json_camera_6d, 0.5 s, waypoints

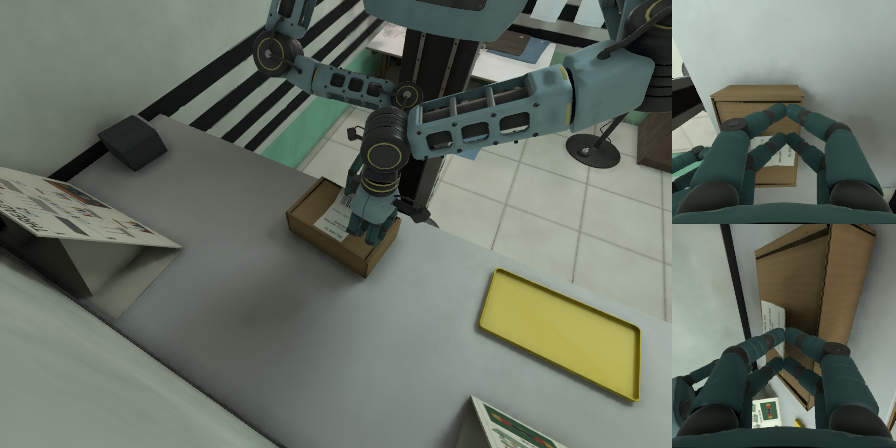R 46 -68 714, -48 87 10, 35 8 93, 0, tips 18 -5 131, 19 7 131, -19 5 130, -19 -7 130. L 67 16 621, -1 59 80, -59 65 -48, 0, tips 19 9 130, 19 -4 131, -19 -3 130, -19 10 131. Base. Camera 653, -1 -57 -82
{"right": {"position": [0.046, -0.068, 0.714], "rotation": [-0.808, -0.478, 0.344, 0.348, 0.083, 0.934], "gripper": 0.000, "thumb": [0.018, -0.005, 0.131], "index": [0.019, 0.007, 0.131], "middle": [-0.019, 0.005, 0.130], "ring": [-0.019, -0.007, 0.130]}, "left": {"position": [0.067, 0.016, 0.621], "rotation": [0.808, 0.478, -0.346, -0.590, 0.647, -0.484], "gripper": 0.000, "thumb": [0.019, 0.009, 0.130], "index": [0.019, -0.004, 0.131], "middle": [-0.019, -0.003, 0.130], "ring": [-0.019, 0.010, 0.131]}, "base": [0.000, 0.000, 0.000]}

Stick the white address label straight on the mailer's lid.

{"right": {"position": [0.044, -0.068, 0.715], "rotation": [-0.808, -0.478, 0.344, 0.348, 0.084, 0.934], "gripper": 0.000, "thumb": [0.018, 0.004, 0.127], "index": [0.019, -0.007, 0.124], "middle": [-0.019, -0.003, 0.126], "ring": [-0.019, 0.002, 0.126]}, "left": {"position": [0.067, 0.015, 0.621], "rotation": [0.807, 0.477, -0.347, -0.590, 0.647, -0.483], "gripper": 0.000, "thumb": [0.019, 0.007, 0.130], "index": [0.019, -0.001, 0.128], "middle": [-0.019, 0.000, 0.129], "ring": [-0.019, 0.007, 0.130]}, "base": [0.000, 0.000, 0.000]}
